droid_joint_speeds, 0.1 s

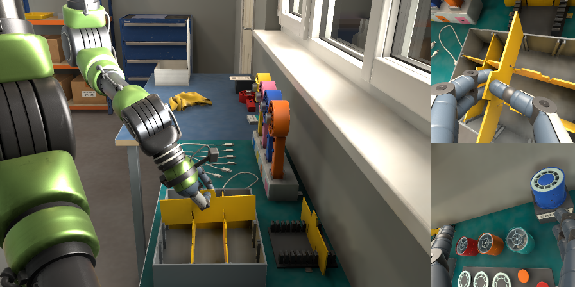R joints 58 10 60 73 -109 19, 469 -440 199, 77 31 -55, 6 -90 -43, 126, tips 0 -75 146, 12 74 147, -12 74 147. L joints -57 -17 98 -21 -53 152, 340 36 144, 46 44 -77, 22 -90 -38, 0, tips 0 -8 136, 12 -20 145, -12 -20 145. Torso joints 813. Base. Camera 335 -695 592, 2 92 -40, 100 -2 1

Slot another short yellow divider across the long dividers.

[0.00, 0.00, 0.00, 0.00, 0.00, 0.00, 0.00, 0.000, 0.000, 0.000, 0.000, 0.000, 0.000, 0.000, 0.000, 0.000, 0.11, 0.08, -0.17, 0.16, 0.06, -0.15, 1.00, 0.000, 0.000, 0.000, 0.000, 0.000, 0.000, 0.000, 0.000, 0.000, 0.000, 0.000, 0.000, 0.00]
